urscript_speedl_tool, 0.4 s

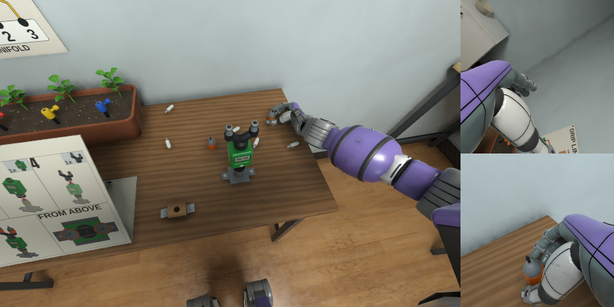R 153 541 498, -67 64 36, 47 0 88, 40, tips 15 18 125, 24 73 126, 6 72 125, -10 40 66. L -447 -106 101, -51 11 86, 83 -20 52, 96, tips 15 12 123, 21 -106 124, 4 -106 125, -13 -107 122. Base. Head -13 58. Camera 561, 0 85 53, 100 0 0

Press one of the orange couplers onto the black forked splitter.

speedl(in_tool([0.000, 0.000, 0.000, 0.00, 0.00, 0.00]), a=5) # right
rq_move(190) # right
set_thumb([0.000, 0.015, 0.000]) # right
set_index([0.000, -0.018, 0.000]) # right
set_middle([0.001, -0.016, 0.000]) # right
set_ring([0.000, 0.000, 0.000]) # right
speedl(in_tool([0.000, 0.000, 0.000, 0.00, 0.00, 0.00]), a=5) # left
rq_move(0) # left
set_thumb([0.000, 0.000, 0.000]) # left
set_index([0.000, 0.000, 0.000]) # left
set_middle([0.000, 0.000, 0.000]) # left
set_ring([0.000, 0.000, 0.000]) # left
set_base([0.000, 0.000, 0.000])
set_head([0.00, 0.00])
